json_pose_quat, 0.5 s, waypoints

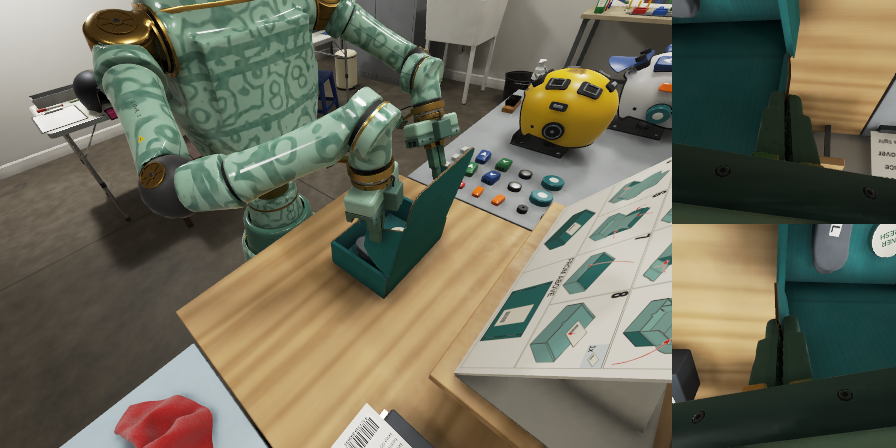R 535 -111 194, 5 7 -100, -27 96 5, 2. L 518 137 178, 46 -20 -86, 33 94 -4, 2. Base. Camera 769 -422 591, -53 49 -69, 72 69 -7
{"right": {"position": [0.535, -0.111, 0.194], "rotation": [0.032, -0.138, 0.990, 0.029], "gripper": 0.002}, "left": {"position": [0.518, 0.137, 0.178], "rotation": [0.253, 0.159, 0.952, -0.061], "gripper": 0.002}, "base": [0.000, 0.000, 0.000]}

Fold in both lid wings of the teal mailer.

{"right": {"position": [0.520, -0.094, 0.191], "rotation": [0.084, 0.049, 0.995, 0.001], "gripper": 0.000}, "left": {"position": [0.503, 0.115, 0.171], "rotation": [0.310, -0.012, 0.951, 0.008], "gripper": 0.000}}
